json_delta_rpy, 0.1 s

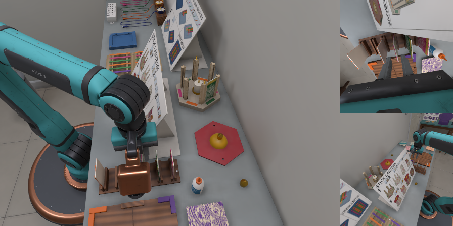R 455 -33 151, 6 -11 -99, 85 52 0, 25. Base. Camera 648 -237 700, -25 55 -79, 92 39 -2

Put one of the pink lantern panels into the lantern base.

{"arm": {"position": {"x": 0.2, "y": 0.4, "z": -10.0}}}
